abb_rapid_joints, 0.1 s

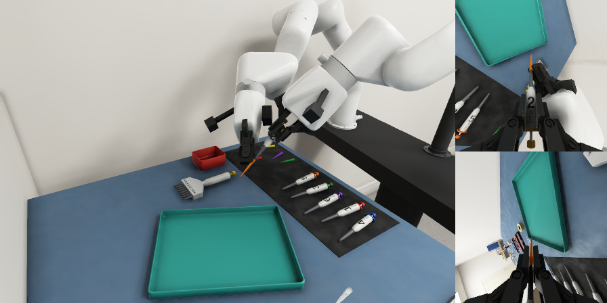R joints 5 46 34 83 43 16 18, 717 86 137, 36 75 -56, -39 -42 -82, 6. L joints -2 10 23 120 -18 12 92, 643 97 189, 60 -22 -77, 63 -47 62, 15. Camera 970 611 464, -32 -81 -49, -93 36 1
T_ROB_R: MoveAbsJ [4.8,46.1,34.4,82.6,43.4,16.5,18.0], vmax, fine, tool0;
T_ROB_R: g_MoveTo 5.7;
T_ROB_L: MoveAbsJ [-2.1,9.7,23.4,119.9,-17.6,11.8,92.5], vmax, fine, tool0;
T_ROB_L: g_MoveTo 14.7;

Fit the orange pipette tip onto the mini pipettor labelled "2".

T_ROB_R: g_MoveTo 22.0;
T_ROB_L: MoveAbsJ [-2.2,9.7,23.5,119.9,-17.5,11.9,92.4], vmax, fine, tool0;
T_ROB_L: g_MoveTo 0.0;
